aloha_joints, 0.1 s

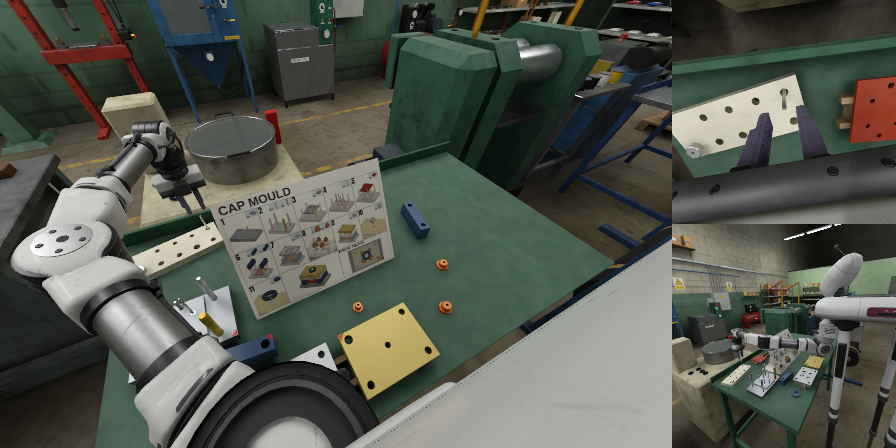R joints -37 99 98 55 -102 -88 -23, 900 117 117, 0 0 -100, 11 -99 0, 28. Torso joints 675. Base. Head -26 47. Camera 242 -35 606, 62 -30 -73, -43 -90 0
[-0.647, 1.722, 1.719, 0.955, -1.777, -1.539, -0.408, 0.25, 0.675, 0.000, 0.000, 0.000, -0.448, 0.817]

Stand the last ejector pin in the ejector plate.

[-0.652, 1.694, 1.731, 0.968, -1.761, -1.510, -0.415, 0.25, 0.675, 0.000, 0.000, 0.000, -0.448, 0.817]
